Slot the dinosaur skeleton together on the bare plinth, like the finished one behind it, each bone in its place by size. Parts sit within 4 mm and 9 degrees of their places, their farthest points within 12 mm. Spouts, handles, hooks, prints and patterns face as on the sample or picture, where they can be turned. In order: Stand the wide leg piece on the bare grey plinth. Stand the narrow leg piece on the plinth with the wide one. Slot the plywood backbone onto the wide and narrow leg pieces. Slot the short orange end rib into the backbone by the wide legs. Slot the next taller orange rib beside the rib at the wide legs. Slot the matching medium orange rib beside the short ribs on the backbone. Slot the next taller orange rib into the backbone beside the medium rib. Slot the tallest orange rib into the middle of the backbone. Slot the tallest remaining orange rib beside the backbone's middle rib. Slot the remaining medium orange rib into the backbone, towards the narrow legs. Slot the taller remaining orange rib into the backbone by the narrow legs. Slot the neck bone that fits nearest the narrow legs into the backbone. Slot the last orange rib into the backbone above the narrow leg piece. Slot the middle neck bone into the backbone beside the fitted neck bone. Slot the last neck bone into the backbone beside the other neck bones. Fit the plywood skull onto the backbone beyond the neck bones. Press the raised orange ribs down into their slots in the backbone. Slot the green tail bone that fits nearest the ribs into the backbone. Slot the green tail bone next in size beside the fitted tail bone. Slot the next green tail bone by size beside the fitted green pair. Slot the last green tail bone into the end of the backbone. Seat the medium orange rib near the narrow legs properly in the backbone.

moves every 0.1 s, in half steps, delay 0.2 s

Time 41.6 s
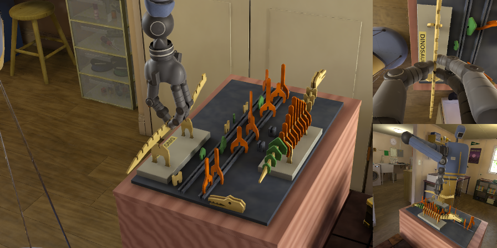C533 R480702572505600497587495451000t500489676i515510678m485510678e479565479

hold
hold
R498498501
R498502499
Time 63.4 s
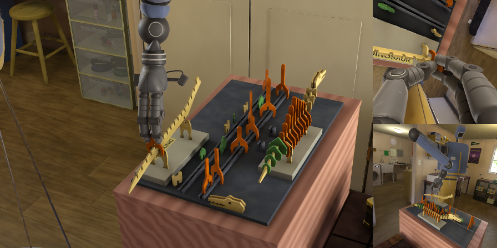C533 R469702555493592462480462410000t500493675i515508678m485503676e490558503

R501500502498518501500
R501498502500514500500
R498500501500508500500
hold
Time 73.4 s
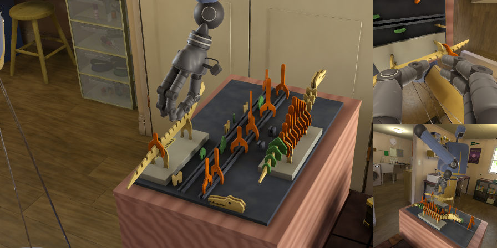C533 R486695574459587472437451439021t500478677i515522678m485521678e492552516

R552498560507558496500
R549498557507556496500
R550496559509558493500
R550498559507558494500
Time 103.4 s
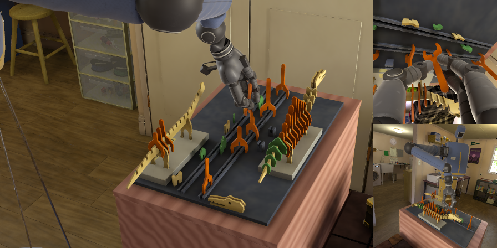C533 R533705604540590516522474594002t500486677i515513679m485508677e485586488

R414426445499470498500t500505498i500493497m500499499e436470398
R404440440501466498500t500506498m500498499e422478387
R399456435501464498500t500507497i500492497m500498499e406490381
R396476432499462498500i500491497m500498500e399508383
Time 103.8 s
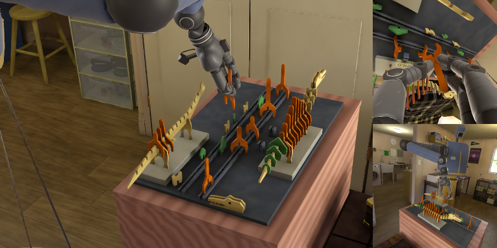C533 R515689592538589525501473596001t500487677i515513679m485507676e472579467

R399486435501462498500t500508496i500490496m500498499
R399498437502464499500t500507497
R407504441502468499500t500507497e386516405
R424518453501472498500m500499500e401512428
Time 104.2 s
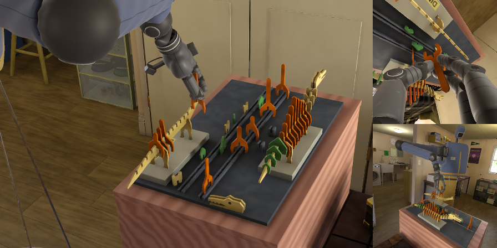C533 R493686577531588535474473592000t500488676i515513679m485505675e449582443

R440532463499478498500e420520446
R460540476500486500500e447520467
R475548484501490502500t500505498i500491496m500501500
R488538493i500491497m500502501
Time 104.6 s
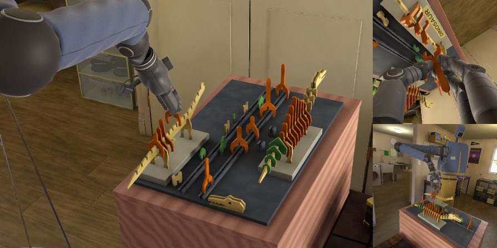C533 R480691569527588540458473587000t500488676i515513679m485504675e434584432

R496518499t500504499i500492497
Rt500502500i500493498m500503502
Rm500502501
R496496501t500503499i500494498
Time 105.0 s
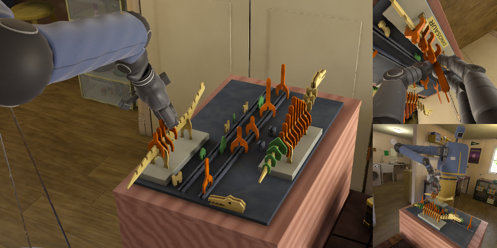C533 R479698567525588541457472586001t500487677i515513679m485506677e433587432

Rt500504498
hold
R497502503499500498500
R495506504499502498500
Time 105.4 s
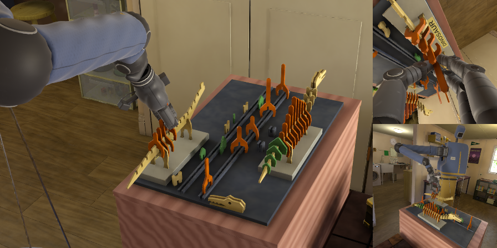C533 R479698567525588541457472586001t500486677i515513679m485508677e433587431

R495508504499502498500
R497506503
R499506502
R499508502
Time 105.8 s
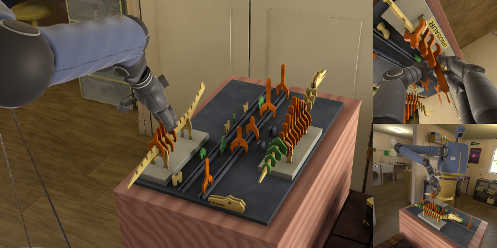C533 R478700568526587541457473586001t500486677i515513679m485508677e433588432

R499510502
R498510501t500504499i500493497m500499500
R498508501t500505498i500492496m500499499
R499508502t500506498i500491496m500498499
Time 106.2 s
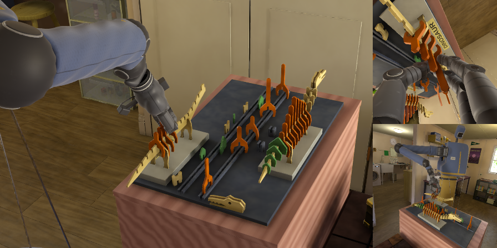C533 R478702568526587541457472586001t500487676i515513679m485508677e434588432

R499510502t500507498m500498499
R499510502t500507497i500490496m500498499
R498508501
R498508501i500489496
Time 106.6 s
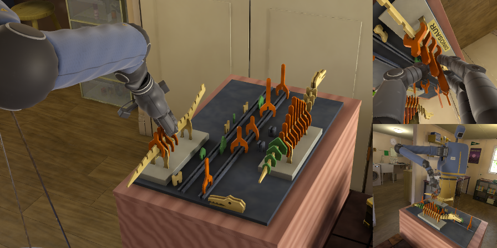C533 R479704568526587541457473586000t500488676i515513678m485506676e434589433

R498510501500498500500
R498510501500496500500
R499498502500500500500
hold
